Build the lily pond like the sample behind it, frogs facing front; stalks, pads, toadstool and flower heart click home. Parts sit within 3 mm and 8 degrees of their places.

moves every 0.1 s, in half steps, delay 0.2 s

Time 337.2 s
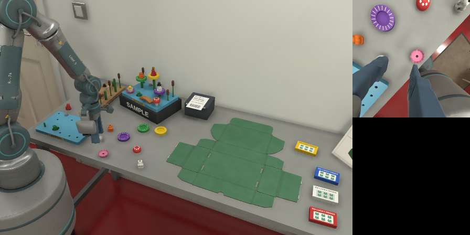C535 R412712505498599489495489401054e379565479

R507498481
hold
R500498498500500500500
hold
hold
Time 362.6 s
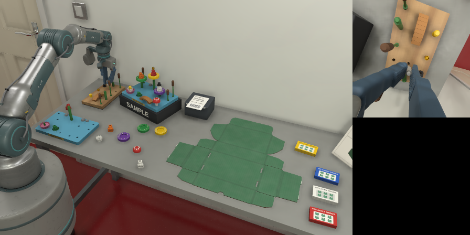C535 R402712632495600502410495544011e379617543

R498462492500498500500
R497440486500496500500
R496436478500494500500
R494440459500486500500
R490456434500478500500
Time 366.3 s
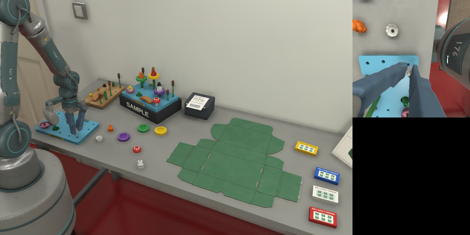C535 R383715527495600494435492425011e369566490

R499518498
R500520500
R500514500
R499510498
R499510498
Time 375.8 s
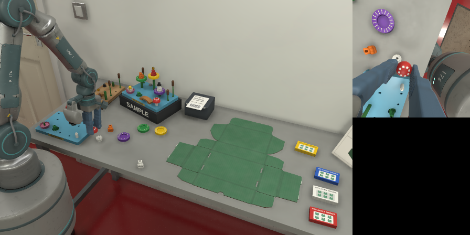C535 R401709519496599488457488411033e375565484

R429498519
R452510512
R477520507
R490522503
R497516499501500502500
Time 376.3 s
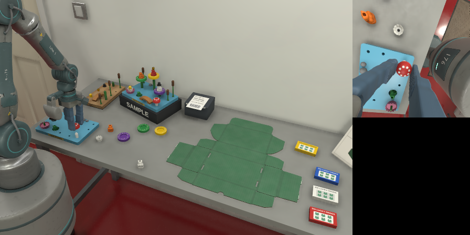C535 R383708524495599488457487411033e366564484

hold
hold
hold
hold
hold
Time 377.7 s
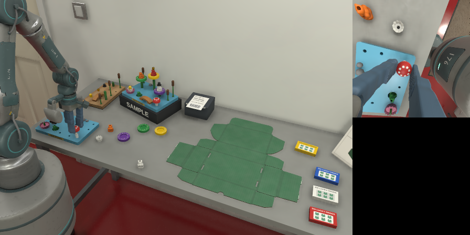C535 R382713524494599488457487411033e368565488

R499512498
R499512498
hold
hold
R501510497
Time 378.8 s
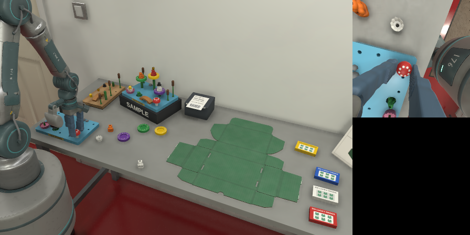C535 R382717524495599490457488411033e370567493

R501498497
R499496498
hold
R501496497
hold
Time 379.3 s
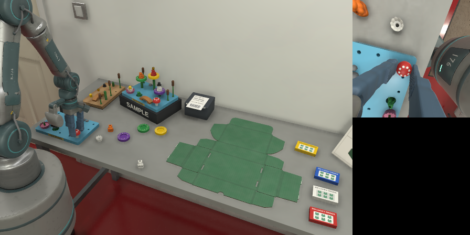C535 R382717524494599488457487411033e370567492

hold
R499498498
R499500498500500500510
hold
hold
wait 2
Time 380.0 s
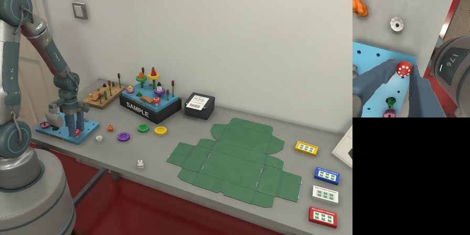C535 R382717524494599488457487411034e370567492

hold
R499496498
R500480496
R501464497
R509458496
R523466498500500500494
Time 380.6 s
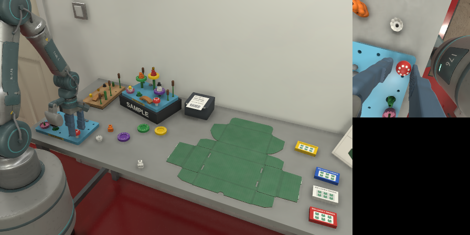C535 R382714524494599488457487411043e369567491

R554482496
R579496498
R590506497
R585508497
R567508497500500496500
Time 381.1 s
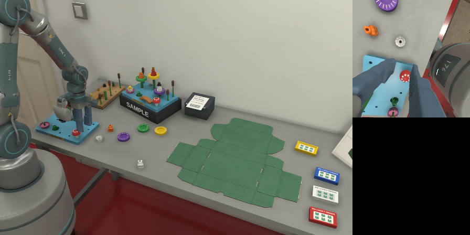C535 R394709524493599489457487411037e371565486

R545506496
R521502499
hold
hold
R499498498500500500500
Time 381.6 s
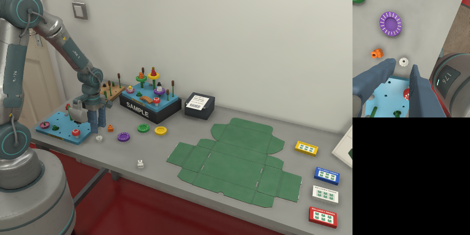C535 R407711523494599489457487411037e379568488

R499498498
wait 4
R497498499
hold
hold
hold
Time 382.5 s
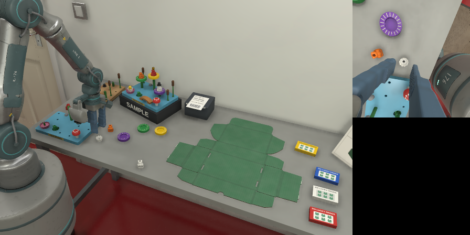C535 R407711523494599488457487411037e379568488

R497516499
R498536501
R498552501
R499554503
R498544501
R499528498
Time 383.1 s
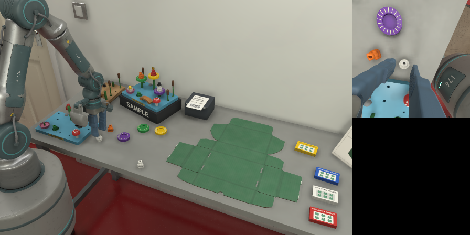C535 R407718524494599488457487411037e383571493

R500512500
hold
R501498502
hold
R500498500500500500483
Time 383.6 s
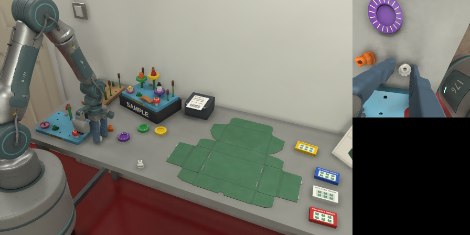C535 R407725524494599488457487411037e386574499

hold
hold
hold
hold
hold
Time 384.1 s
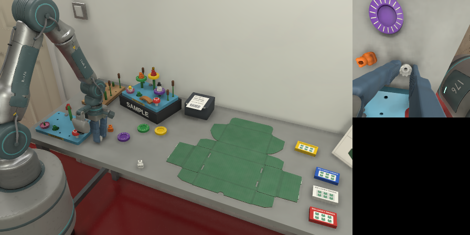C535 R407725524494599488457487411025e386574499

R499490498
R499478498
R497466499
R497456499
R499460498
R499476498
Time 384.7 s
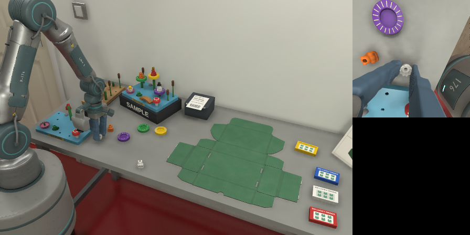C535 R407721524494599488457487411025e384572496

hold
hold
hold
R486490502
R470482508
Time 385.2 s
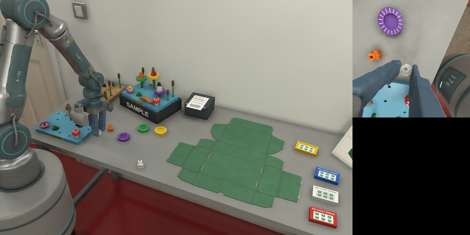C535 R407716524494599488457487411025e382570493

R450470515
R434464521
R419464526
R409470528499500503500
R400482533
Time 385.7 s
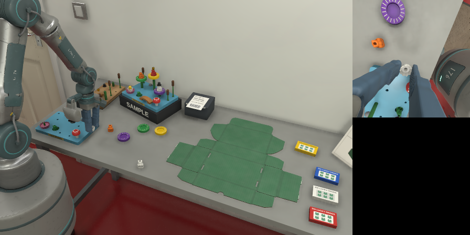C535 R398711527495599488457487411025e375567490

R395490535
R392494534499500503500
R392494534
R392494534
R392494534
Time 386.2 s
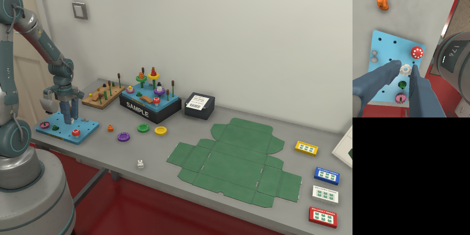C535 R374707536495599487457486411025e363565490

R396494532
R404496531500500504500
R425504525
R451514517
R475522508
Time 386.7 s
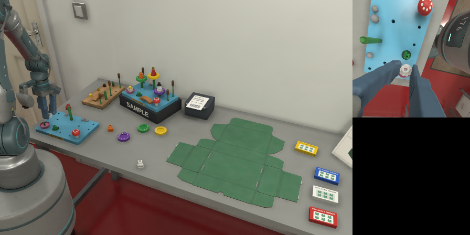C535 R348706544495599486457486411025e353567494

R489524501
R497514499
hold
R502498499
hold
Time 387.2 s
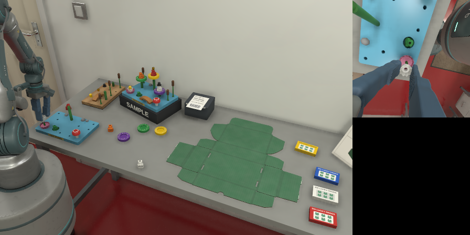C535 R340711547494599486457485411025e350569500

hold
hold
hold
R503496496
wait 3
R499510494
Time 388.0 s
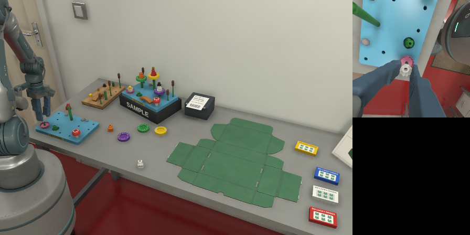C535 R341711547494599486457485411025e350569500

R500520491
R500522491
R502516495
R501512497
R501510497
R501506497
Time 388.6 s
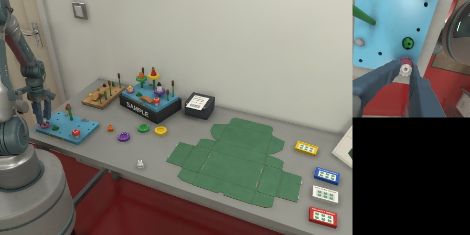C535 R341715546494599486457485411025e350571503

hold
hold
hold
R501506497
R499512498500500500510
hold
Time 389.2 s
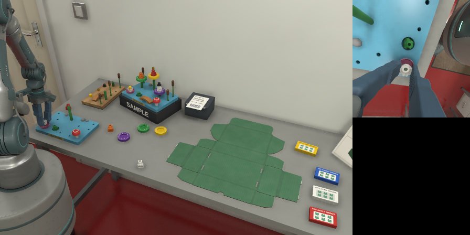C535 R341717546494599486457485411025e349572504

hold
R502502499
hold
R501500497
R501496497
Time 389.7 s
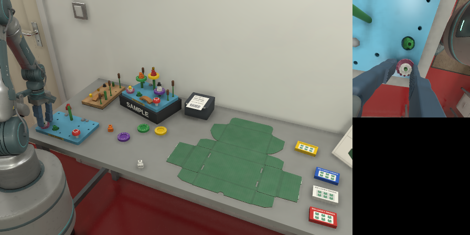C535 R341719546494599486457485411035e349573506

R501482497
R504468500
R511464513
R521472530502500499488
R537484560
R552490581502500499500
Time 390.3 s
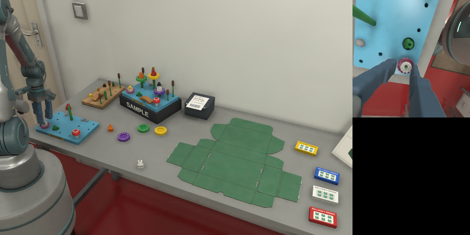C535 R342714547494599486457485411035e350571503

R562492597504502498500
R563490599
R563490598505500497500
R562492599
R562492599505500497500
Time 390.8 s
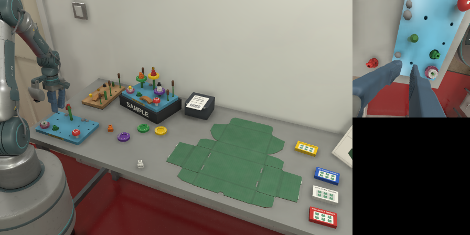C535 R356711570494599488456487411023e357578514

R564492600505500497500
R564490600507500496500
R561492597
R555492587505500497500
R547494573
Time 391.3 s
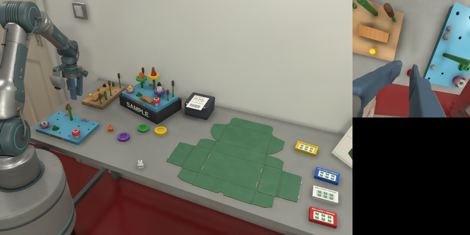C535 R370710593496599491457490411023e363587524

R534492552504500498500
R522494536504500498500
R511496517
hold
hold
